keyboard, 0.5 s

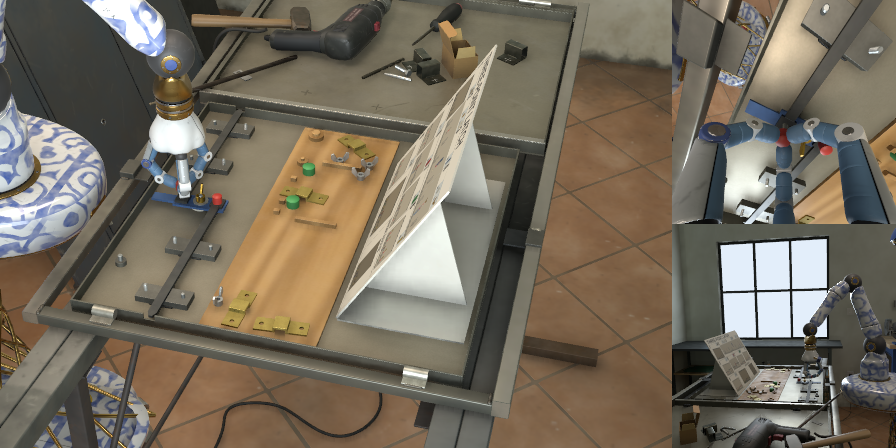R -245 1087 1520, -1 100 0, 97 1 -26, 11, tips 0 -14 131, 11 6 132, -12 7 131. Base. Camera 2024, 1 61 80, 100 -1 0

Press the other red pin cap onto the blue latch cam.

> d3 f5 x11
